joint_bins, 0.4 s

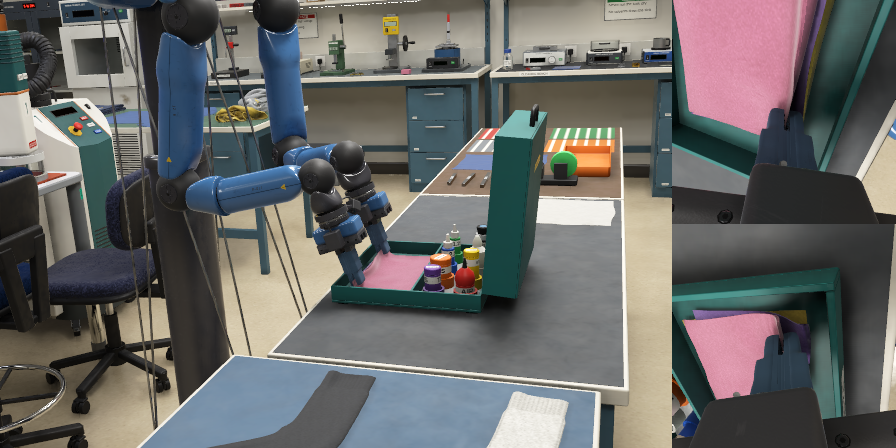R joints 0 -17 119 0 -83 90, 397 -215 41, 32 0 -95, -95 0 -32, 2. L joints -44 -2 105 -13 -90 -48, 397 -20 43, 32 1 -95, -95 0 -32, 2. Torso joints 737. Base. Camera 878 -1624 586, -33 90 -28, 94 33 -6

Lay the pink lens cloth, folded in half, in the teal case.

128 128 128 128 128 128 54 128 128 128 128 128 128 62 128 128 128 128
